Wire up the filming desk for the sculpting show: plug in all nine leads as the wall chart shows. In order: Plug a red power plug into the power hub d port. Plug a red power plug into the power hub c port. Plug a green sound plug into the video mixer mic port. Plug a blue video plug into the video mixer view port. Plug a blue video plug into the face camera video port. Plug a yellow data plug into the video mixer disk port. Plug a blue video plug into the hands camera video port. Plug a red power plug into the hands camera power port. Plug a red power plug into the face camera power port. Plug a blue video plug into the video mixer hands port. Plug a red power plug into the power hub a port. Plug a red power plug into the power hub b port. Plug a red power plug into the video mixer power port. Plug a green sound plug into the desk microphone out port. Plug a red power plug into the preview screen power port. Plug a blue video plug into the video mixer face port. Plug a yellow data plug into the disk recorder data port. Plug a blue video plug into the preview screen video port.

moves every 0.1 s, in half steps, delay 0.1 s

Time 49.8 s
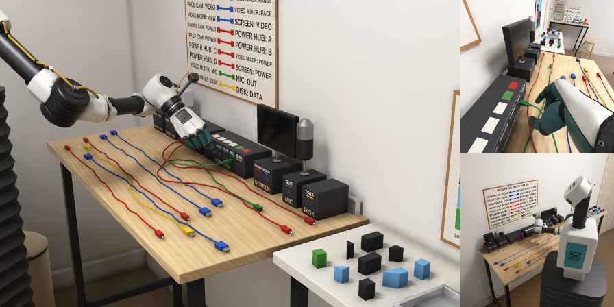C518 R476623669546586520540500408018t514524624i515571625m507543568r490541560l478540555e390577623

R380476545498478502500m500500502r500500502
R380482545498462502500m500500502r500500502l501500502
R384488544500450500500
R384490546500444500500
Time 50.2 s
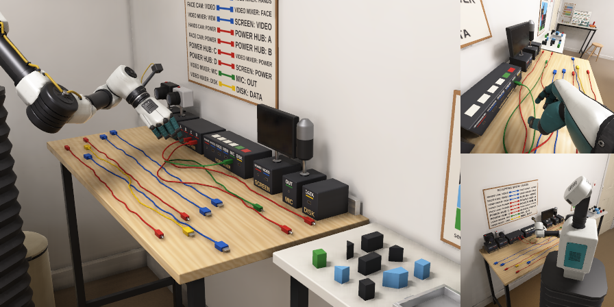C518 R451617678542587527554500416019t515524624i515571625m506543573r490540565l478540558e384579614

R390494545500442502500l500499501
R396498546500440502500
R404500543500440500500
R410502542502440500500
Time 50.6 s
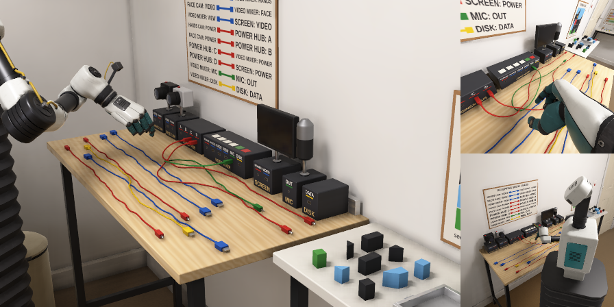C518 R425616688525587543586500449019t515524624i515571625m506543574r490540566l478539560e368584603

R414504541502440500500
R418508541500440500500
R420510540500440500500
R424514540500440500500
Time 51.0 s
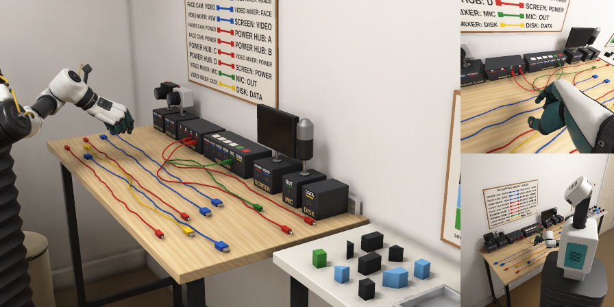C518 R409617696508587549599500485019t515524624i515571625m506543574r490540566l478539560e359585599

R429518537500440500500
R433522536500442502500
R441528533500444502500
R452532529502450500500
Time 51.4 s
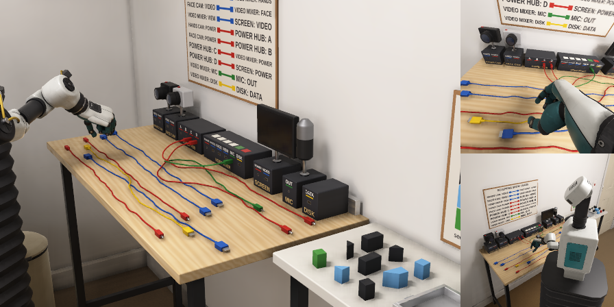C518 R393621703487587548596500528019t515524624i515571625m506543574r490540566l478539560e351586597

R467538520502462500500
R478540514500474502500
R489526508500486502500
R497510505
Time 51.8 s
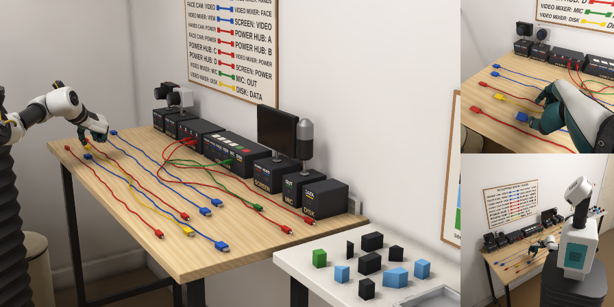C518 R385629707474587543584499554019t515524624i515571625m506543574r490540566l478539560e348587597

hold
hold
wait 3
R499500506
hold
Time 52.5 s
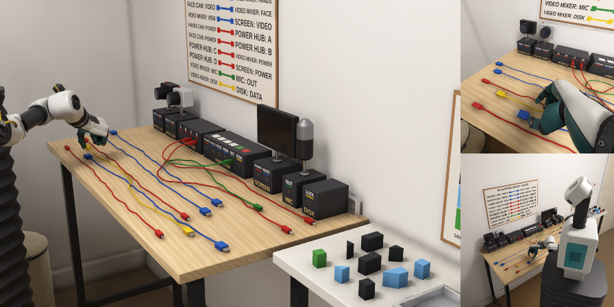C518 R385630707472586542583499555019t515524624i515571625m506543574r490540566l478539560e349587598

hold
R500498502
hold
R499500504
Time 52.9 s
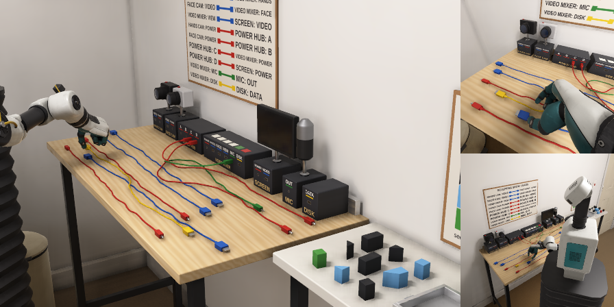C518 R385630707472586542583499555019t515524624i515571625m506543574r490540566l478539560e348588598

R486516513498500498500
R475532522
R474540525498500500500
R481538520
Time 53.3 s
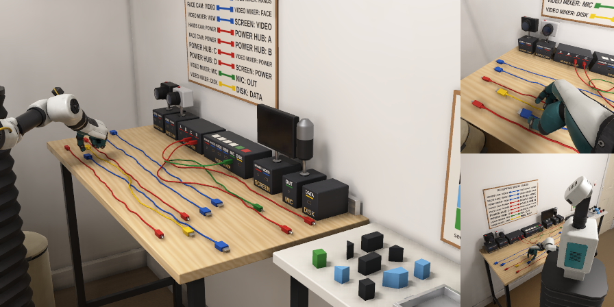C518 R383634709473587542583499555019t515524624i515571625m506543574r490540566l478539560e340593603

R492528510
R498514502
R500506500
hold
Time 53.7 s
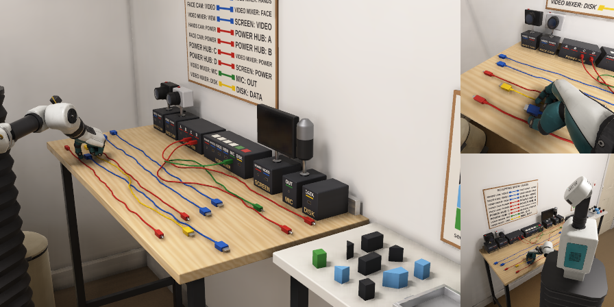C518 R380641711473587541583500555019t515524624i515571625m506543574r490540566l478539560e334596607

hold
Rt500504500i500497500
Rt500502500i500496500
Rt500505499i500495499m500501499r500500499l501500499
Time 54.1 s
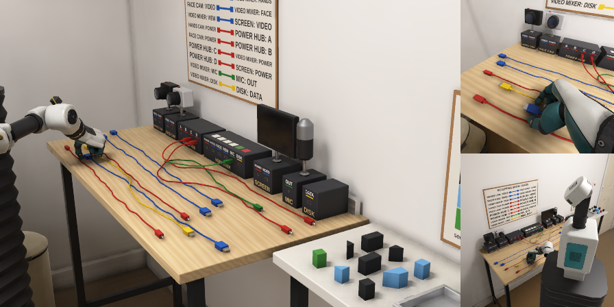C518 R380641711473587541583500555016t515525624i515569625m506543574r490540566l478539560e334596607

Rt500510498i501491498m500500497r500500497l501500497
Rt501514497i502488497m500500497
Rm500500497r500500497l501500497
R498496502t501510498i501491498m500500497r500500497
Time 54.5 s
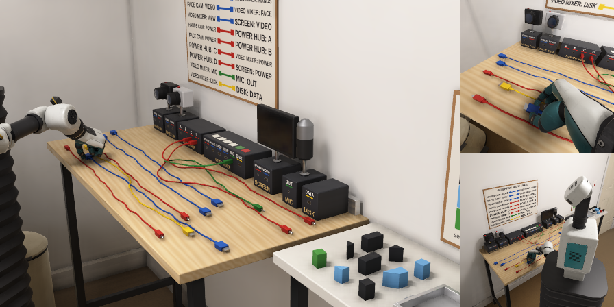C518 R380641711473587541583500555006t516532623i516563624m506543571r490540563l479539557e334596608

R502474500500502500500i501490497m500500497l500500498
R510450496500508500500t501510497i501489497m500500497r500500497l500500498
R527434489498524500500t500511497m500500497l500500498
R543430480498542500500m500500497r500501497l500501498
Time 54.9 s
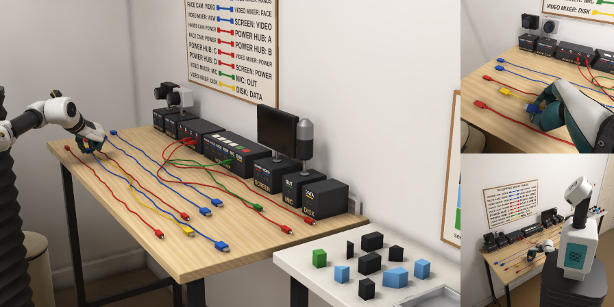C518 R383632710476587543587500548006t516533624i516563624m506543567r490540559l479539554e337594605

R554438474500552498500
R564452471500556498500t501511497m500501498l500501498
R570464468498558500500i502488497m500501498r499501499
R573470467498558500500
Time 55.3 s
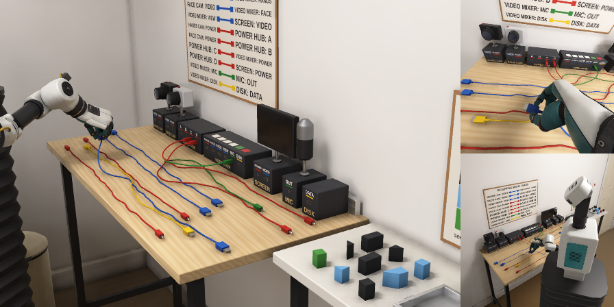C518 R397622703494587549599501511006t515533624i516563625m506544564r490541557l479540552e344592603

R577476466498560498500
R579482466498560498500m500501499r500501499l500501499
R583486465500558498500
R587490465498558498500
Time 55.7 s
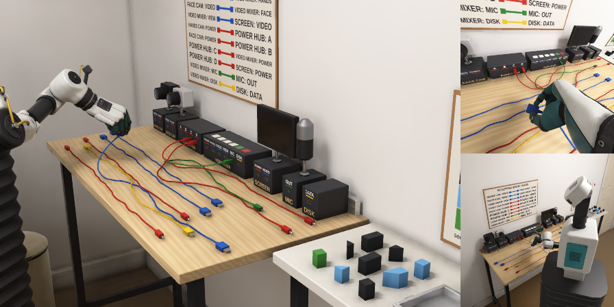C518 R415618696515587547595500469007t515532624i516562625m506545562r490542556l478541551e358590606

R591492464498558500500
R595496461498558500500
R601500460498558498500
R607502459498556498500
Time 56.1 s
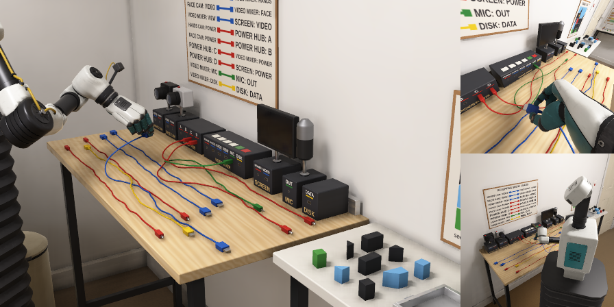C518 R436618687533587536574500432007t515532624i516562625m506545562r490542556l478542550e373586612

R611506459498552500500
R613512458498544500500
R613520460498528498500t502511496i501489496r500501500
R611528463500512498500
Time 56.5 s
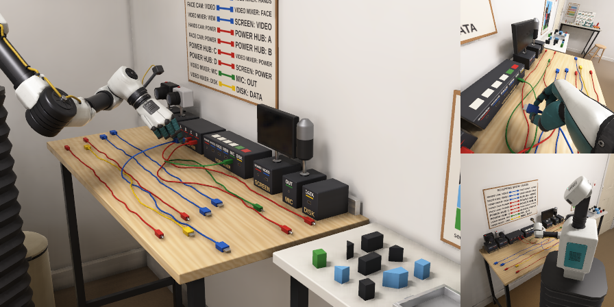C518 R458620678541588524551500414007t515532624i516562625m506545562r490542556l478542550e383582618

R598534469
R582540480
R556542492
R533538502
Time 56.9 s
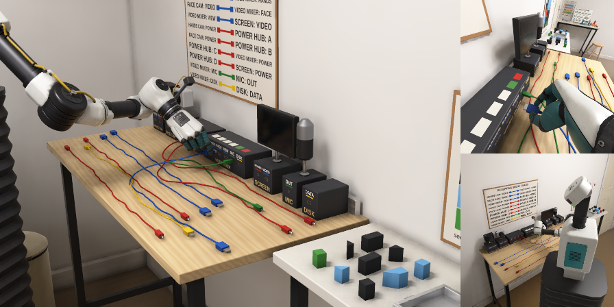C518 R479629672542588523548500412007t516532623i516562624m507545562r490543556l478542550e388581628

R515522506
R503508504
hold
hold
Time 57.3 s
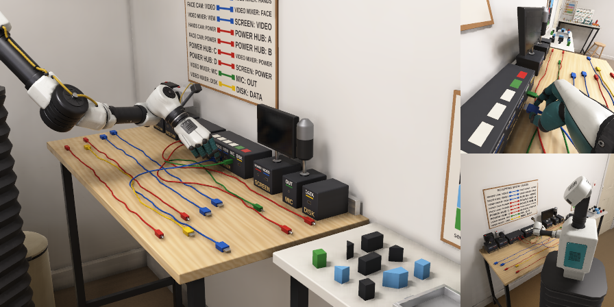C518 R481633673543587523548500413007t516532623i516562624m507545562r490543556l478542550e387583631

hold
hold
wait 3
R496494499
hold
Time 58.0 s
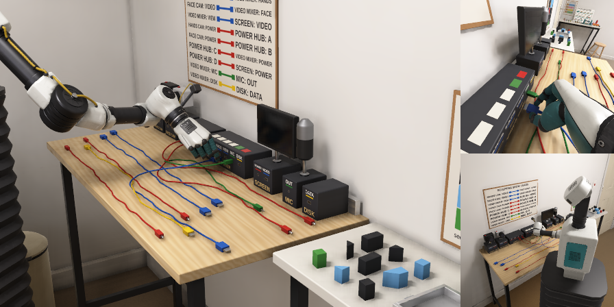C518 R481633673543587523549500413007t516532623i516562624m507545562r490543556l478542550e387583631

hold
hold
R503498504
R507498507500498502500
R507498507
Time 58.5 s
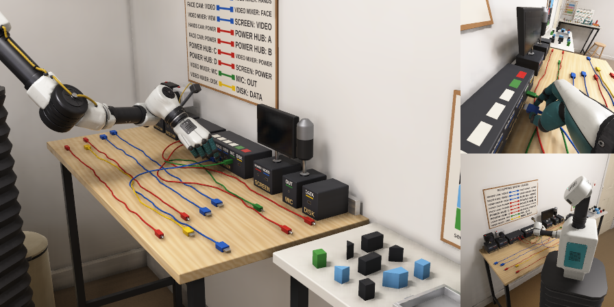C518 R481633673543587523549500413007t516532623i516562624m507545562r490543556l478542550e387583631

R505496503
R505496503
R505496503
R503496504
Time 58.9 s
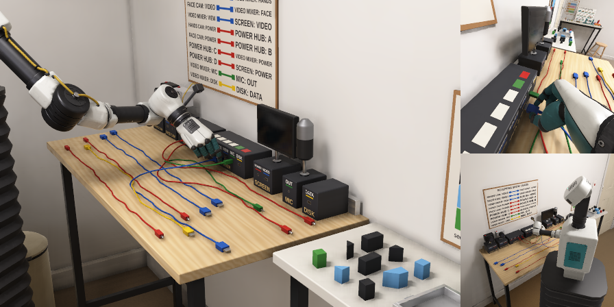C518 R483633674542588524549500413007t516532623i516562624m507545562r490543556l478542550e388583633

R503496504500500498500
R503496504
hold
hold
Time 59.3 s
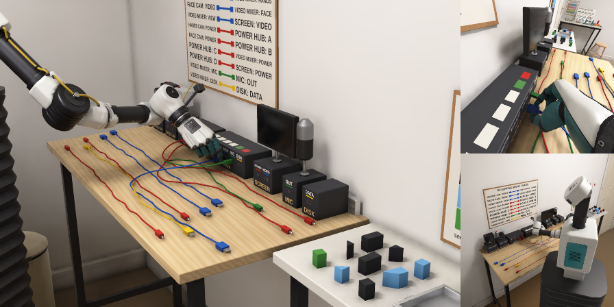C518 R484633674542588524549500413007t515532623i515562624m507545562r490543556l478542550e388583635

hold
hold
R503498504500504500500t502519494i503481493m500500501l500500501
R504498510500510500500t504526490i505474489
R504496513500512500500t504527489i505474488
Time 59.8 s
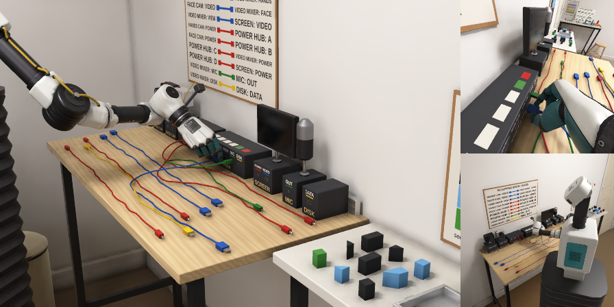C518 R484633674542588523548500413006t514533623i515562624m507545562r490543556l478542551e388583636

R506496513500510500500i505473488
R510498512t505526489
R512498512
R513498514
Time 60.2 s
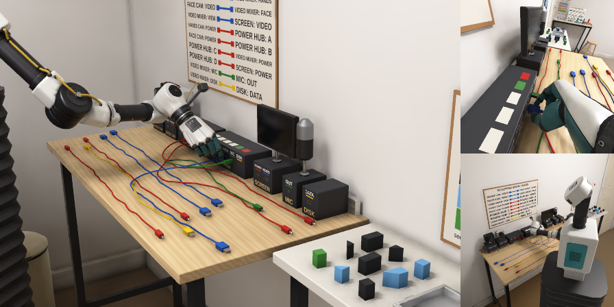C518 R485633675543588519542499409005t512535623i516563625m507545563r490543556l478542551e388584642

R513498516t509525490l501500500
R513498516
hold
Rt507526489m500500499
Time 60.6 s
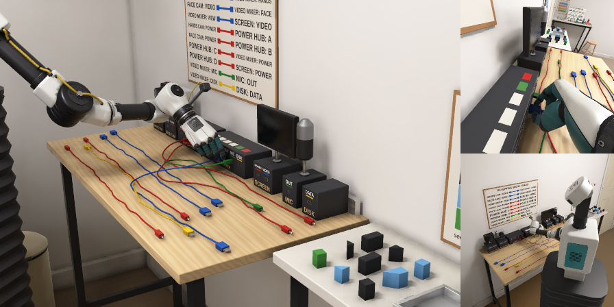C518 R486633676543588519542500409004t511535623i516563625m507545563r490543556l478542551e388584645

hold
hold
R501498506t504515496i502484495
R494498501t501501500i500498500m500500501
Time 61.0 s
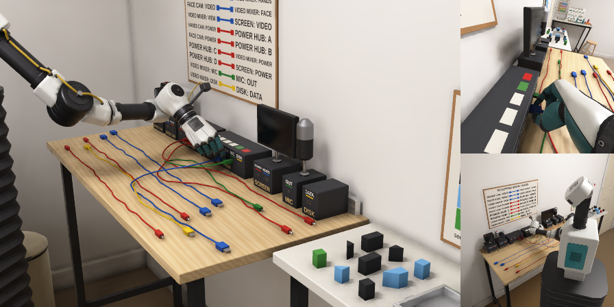C518 R486633676543588519542500409004t510535622i516563625m507545562r490543556l478542551e388584644

R494498501t500498500i500501500
R492494503500500500500t501496500i501503500
R478474502t501492500i500505499m500500502r500499502l500499501
R460452503500498500500t503492501i500506500m500499505r500498503
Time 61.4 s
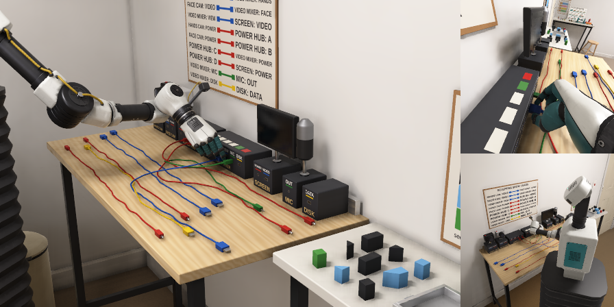C518 R486632676543588520542500409009t510532623i515566625m507545563r490543556l478542551e388584642

R438442515500484498500t503494501m500500506r500497504l500498505
R420446530500468500500t503497501i500500501m500500506r500497504l500499504
R409456546500456500500m500499505r500499506
R404466557500448500500m500499504r500501504l501500502
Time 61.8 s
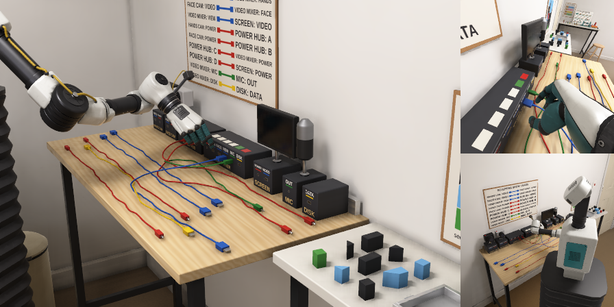C518 R474623680542587525552499415019t514524624i515572625m507545570r490540561l478539555e387582628

R402476566500446500500r500501503
R402482570502444502500m500500502l500500502
R405490573502444502500r500500501l500500502
R407496573500444500500
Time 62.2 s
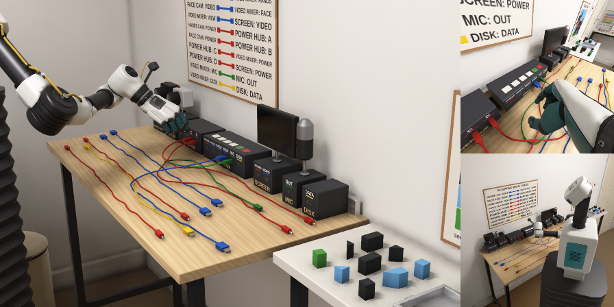C518 R453617693530587539580499440018t514524624i515570626m507544574r490540565l479539557e383581617

R407500575500446500500
R407504575502446500500
R411510574502446500500
R419516569502448500500
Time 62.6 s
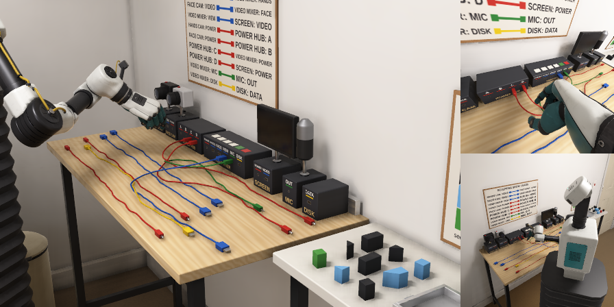C518 R433618708512587547597499476018t514524624i515570626m507544574r490540566l478539559e371590618

R433522560502456500500l500500501
R446524550502464500500
R468516528502480500500
R488506510
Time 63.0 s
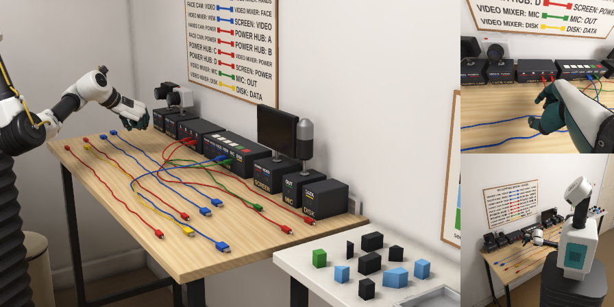C518 R417623722496587550599499510018t514524624i515570626m507544574r490540566l478539560e358598625

hold
hold
hold
hold
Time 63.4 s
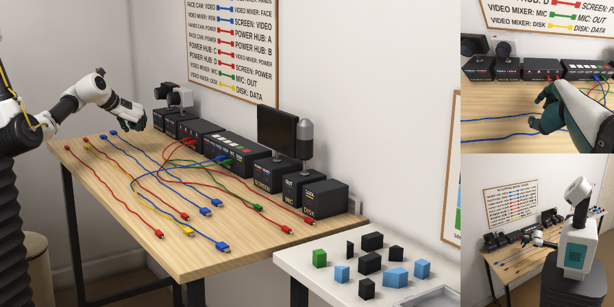C518 R416623722495586550599499511018t514524624i515570626m507544574r490540566l478539560e358598625

B500500503
B500500515
B500499532
B501499547
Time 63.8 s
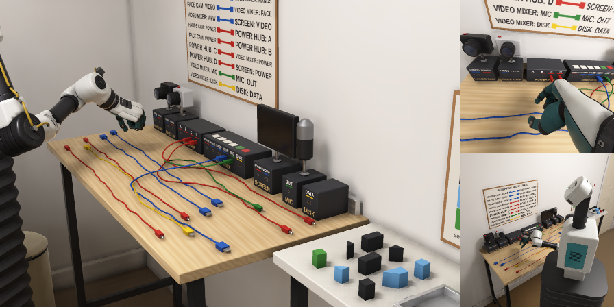C518 R413623728493586550599499516018t514524624i515570626m507544574r490540566l478539560e360598628

B501499557
B501499563
B501499563
B501499557
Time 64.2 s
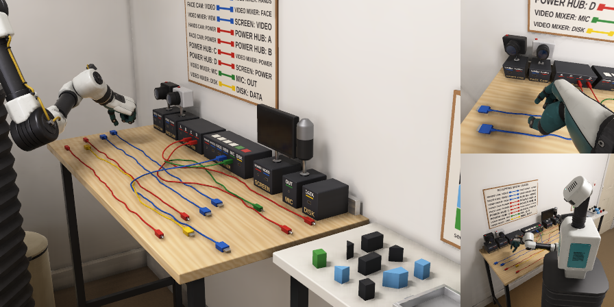C518 R400623750484586548594499534018t514524624i515570626m507544574r490540566l478539560e366598642

B500499546
B500499530
R498496498 B500500514
hold
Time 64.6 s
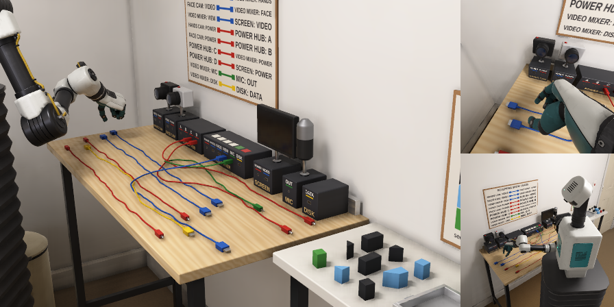C518 R391623761479586546590499543018t514524624i515570626m507544574r490540566l478539560e368598649

hold
hold
hold
R482510503500494500500
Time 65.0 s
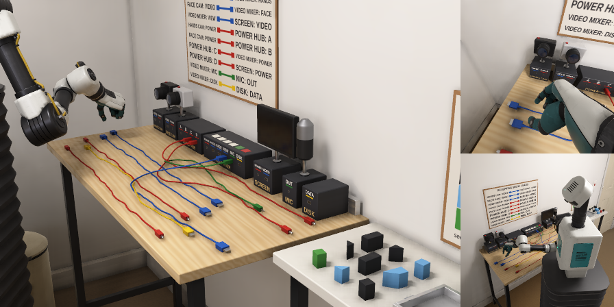C518 R391623761479586546590499543018t514524624i515570626m507544574r490540566l478539560e368598649

R468524505498490500500
R468532503498492500500
R478530502498496500500
R488520500
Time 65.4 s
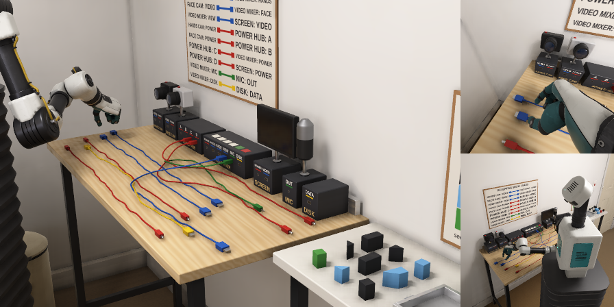C518 R386628761477587544588500548018t514524624i515570626m507544574r490540566l478539560e362601650

hold
hold
hold
hold
R489516516
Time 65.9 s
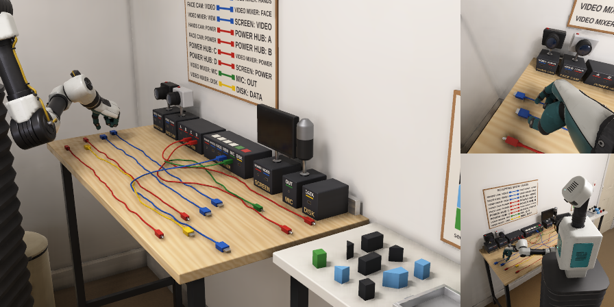C518 R385630761476587543588500548018t514524624i515570626m507544574r490540566l478539560e360601650

R481536530
R483544529
R489538520
R493526509502500500500
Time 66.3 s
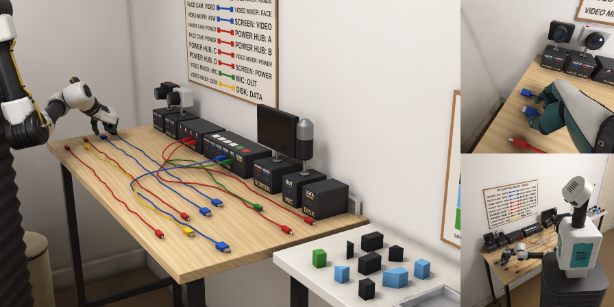C518 R382639766476587543588500548018t514524624i515570626m507544574r490540566l478539560e353604655

R496512501
R500504498
hold
hold
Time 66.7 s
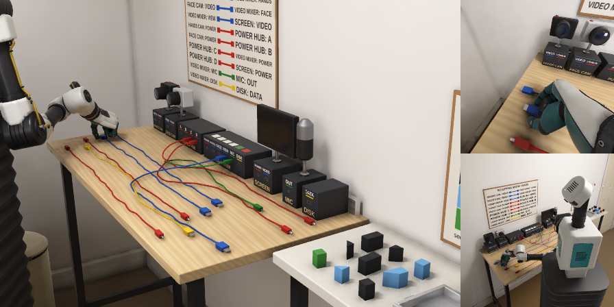C518 R382641766476587544588500548018t515524624i515570626m507544574r490540566l478539560e352604655

hold
hold
hold
R498500502
Rt500500501
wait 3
R498500502t500507500i500494500
R498494502
R500474502500502500500t500508499i500493499
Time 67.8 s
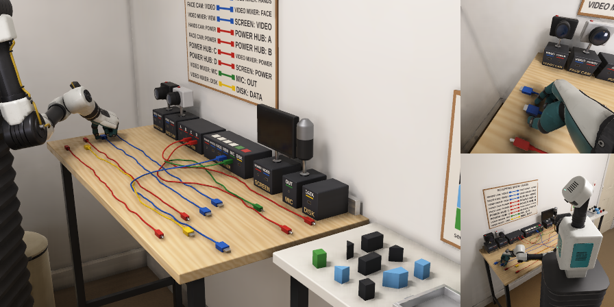C518 R382641766476587544588500548014t516526625i515567626m507544574r490540566l478539560e352604655

R502448502500506500500
R508434499500524500500t500507498i501492498m500500498r500500499l501500499
R515428495500542500500t500502500i500499500m499500500r499500500l501500500
R521438494498552500500t500506499i500495499m500500499r500500499l500500499
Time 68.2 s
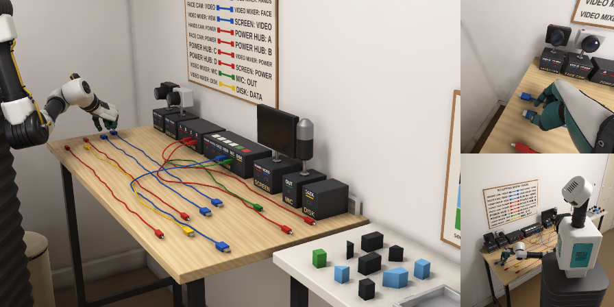C518 R384630766481586547593500537002t516535624i516559624m507544573r490540565l479539559e351604658

R524452496498554500500t499497501i499503501m500500501r500500501l500499500
R526464498498556500500t500503499i500497499m500500499r501500500
R530472497498556500500t500497501i500502501m500500501r500500501l500500501
R532478497498556498500
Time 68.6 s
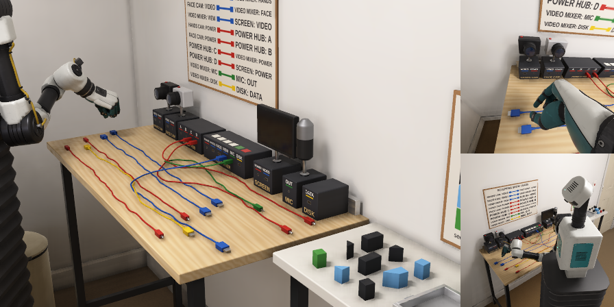C518 R390621765497587550600501504001t515535624i516559625m506544574r490540566l479539559e347605666

R532482497498556498500
R532486497500556500500
R534490496500556500500
R538492497498556500500
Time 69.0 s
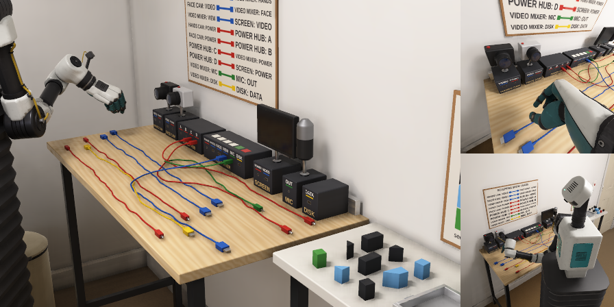C518 R398618765517587546593501464004t515533625i516560625m506544574r490540566l478539560e345603679

R542494499498556500500
R546500498498556500500
R552506497498554500500
R564516497498546500500
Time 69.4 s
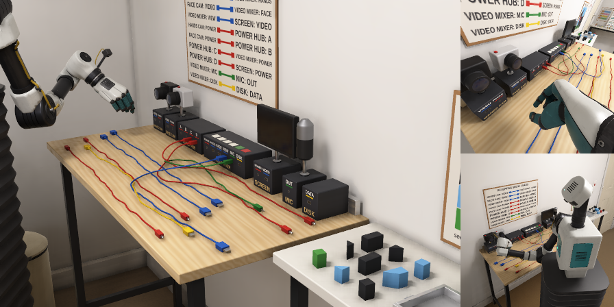C518 R409618764536588533567501425004t515533625i516560625m506544574r490540566l478539560e353597695

R575528499500536498500
R573542502500520498500
R562550504500506500500
R543546505
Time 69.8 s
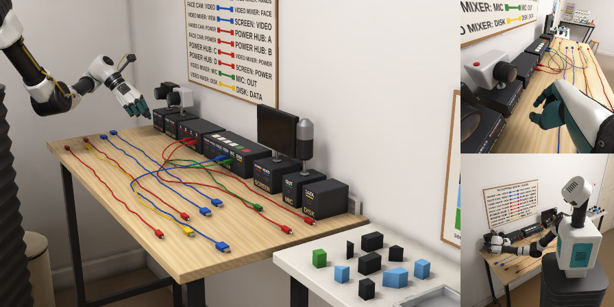C518 R423625764542587524549500413004t515533625i516560625m506544574r490540566l478539560e360592701

R525536506
R511520504
hold
hold
